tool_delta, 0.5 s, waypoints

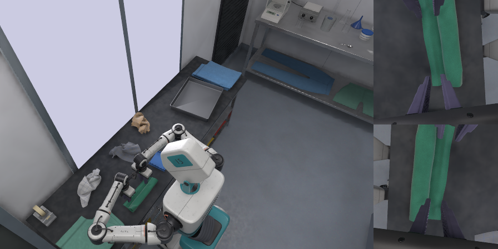R -196 1593 790, 1 100 0, -84 1 54, 26. L -285 1586 661, 1 100 -1, 84 -1 -54, 24. Base. Camera 1639, 4 78 62, 100 -6 0

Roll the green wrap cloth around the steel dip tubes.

R492504512500500500500 L514501518500500500500 B500500500
